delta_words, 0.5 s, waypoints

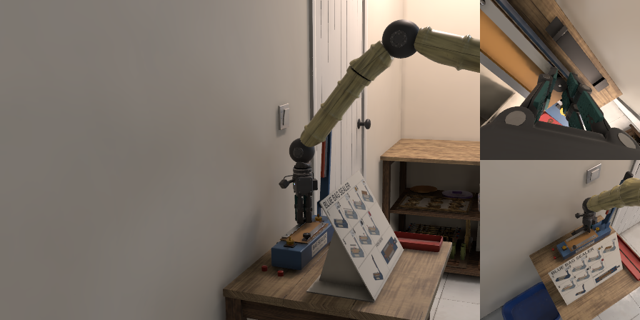R 199 593 1952, 1 100 -1, -9 1 100, 21. Base. Camera 691, -1 19 98, 100 3 0

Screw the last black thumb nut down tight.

R left 1 up 1 ccw 41 open 10 B500500500
